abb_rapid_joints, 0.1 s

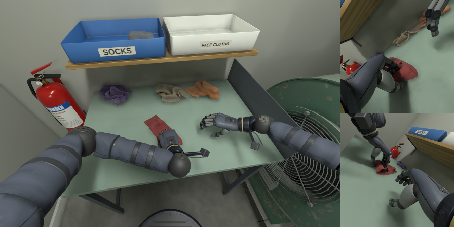R joints 43 62 -68 96 -39 35 92, 497 -178 853, 17 47 -87, 28 82 50, 56, tips 15 11 124, 21 82 125, 4 82 125, -12 83 122, -27 85 109. L joints 59 12 -104 109 1 -108 111, 460 -3 823, 35 8 -93, -91 -22 -36, 31, tips 15 -24 124, 21 -70 125, 4 -70 125, -13 -70 122, -27 -73 109. Torso joints 690. Base. Head 0 49. Camera 128 0 1399, 66 0 -75, 0 -100 0
T_ROB_R: MoveAbsJ [43.2,61.7,-67.8,95.7,-38.8,35.5,92.1], vmax, fine, tool0;
T_ROB_R: g_MoveTo 56.1;
T_ROB_R: Set_thumb [15.0,11.1,124.2];
T_ROB_R: Set_index [20.8,82.2,125.4];
T_ROB_R: Set_middle [3.9,82.3,125.4];
T_ROB_R: Set_ring [-12.3,82.9,121.9];
T_ROB_R: Set_little [-27.4,85.0,109.0];
T_ROB_L: MoveAbsJ [59.0,11.9,-103.7,109.0,1.4,-108.2,111.1], vmax, fine, tool0;
T_ROB_L: g_MoveTo 31.5;
T_ROB_L: Set_thumb [15.4,-23.6,124.1];
T_ROB_L: Set_index [20.8,-70.4,125.4];
T_ROB_L: Set_middle [4.4,-69.8,125.3];
T_ROB_L: Set_ring [-12.5,-69.7,121.9];
T_ROB_L: Set_little [-27.3,-73.0,109.3];
Set_torso [690.0];
Set_base [0.0,0.0,0.0];
Set_head [0.0,48.6];

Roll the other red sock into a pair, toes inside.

T_ROB_R: MoveAbsJ [43.3,61.6,-67.8,95.7,-38.8,35.5,92.1], vmax, fine, tool0;
T_ROB_R: g_MoveTo 55.7;
T_ROB_R: Set_thumb [15.1,11.6,124.2];
T_ROB_R: Set_index [20.7,82.3,125.4];
T_ROB_R: Set_middle [4.0,82.8,125.0];
T_ROB_R: Set_ring [-12.3,83.1,121.9];
T_ROB_R: Set_little [-27.4,84.7,108.7];
T_ROB_L: MoveAbsJ [58.9,11.7,-104.6,108.3,-0.1,-108.1,111.5], vmax, fine, tool0;
T_ROB_L: g_MoveTo 24.8;
T_ROB_L: Set_thumb [15.4,-26.6,124.2];
T_ROB_L: Set_index [20.8,-65.4,125.4];
T_ROB_L: Set_middle [4.4,-64.8,125.3];
T_ROB_L: Set_ring [-12.5,-63.8,121.9];
T_ROB_L: Set_little [-27.3,-68.2,109.3];
Set_head [0.1,48.5];
